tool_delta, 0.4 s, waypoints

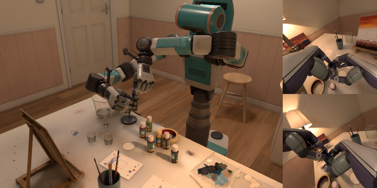R -29 473 888, 94 35 -3, 0 -8 -100, 30, tips 16 26 122, 21 71 123, 4 72 123, -12 71 119, -28 72 108. L -28 439 890, -34 93 -13, -28 4 96, 0, tips 15 -36 121, 15 -65 122, 7 -33 73, -8 -29 66, -17 -31 59. Camera 1398, 0 44 90, 100 0 0

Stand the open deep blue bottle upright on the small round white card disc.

R500500499500500500511t499494500i500505500m500503500r500505500l500505500 L500500500t501494498i501504499m500500500r500500498l501500501
